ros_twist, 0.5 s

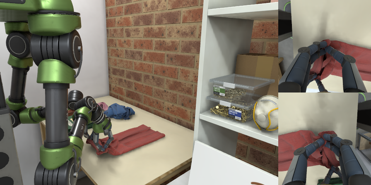R 296 -62 60, 0 0 -100, -99 17 0, 0, tips 0 -9 143, 12 4 145, -12 3 146. L 297 81 60, 0 0 -100, 98 17 0, 0, tips 0 9 144, 12 -2 146, -12 -1 146. Base. Camera -131 -867 587, 61 75 -27, 78 -63 0

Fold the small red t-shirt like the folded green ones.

right_twist: {linear: {x: 0.160, y: -0.005, z: 0.117}, angular: {x: 0.00, y: 0.15, z: 0.00}}
right_gripper: {position: 0.000}
right_thumb: {thumb_x: 0.000, thumb_y: 0.000, thumb_z: 0.000}
right_index: {index_x: 0.000, index_y: 0.000, index_z: 0.000}
right_middle: {middle_x: 0.000, middle_y: 0.000, middle_z: 0.000}
left_twist: {linear: {x: 0.162, y: -0.003, z: 0.117}, angular: {x: 0.00, y: 0.14, z: 0.00}}
left_gripper: {position: 0.000}
left_thumb: {thumb_x: 0.000, thumb_y: 0.000, thumb_z: 0.000}
left_index: {index_x: 0.000, index_y: 0.000, index_z: 0.000}
left_middle: {middle_x: 0.000, middle_y: 0.000, middle_z: 0.000}
cmd_vel: {linear: {x: 0.000, y: 0.000}, angular: {z: 0.000}}
